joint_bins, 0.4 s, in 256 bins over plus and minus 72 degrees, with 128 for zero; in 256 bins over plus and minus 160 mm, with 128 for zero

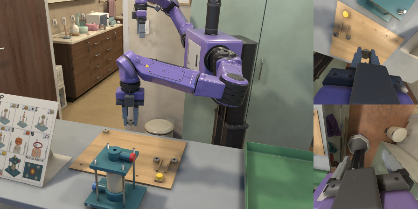R joints 160 56 57 116 89 125 -171, 360 -224 399, 0 0 -100, 0 -100 0, 94. L joints 85 77 105 102 -46 -123 148, 475 406 205, 0 -1 -100, 98 -18 0, 25. Torso joints 794. Base. Camera 552 1303 676, -17 -90 -41, -98 18 3

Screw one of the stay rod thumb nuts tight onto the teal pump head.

128 128 128 128 128 128 128 255 134 112 127 87 125 120 142 47 128 128 128 128
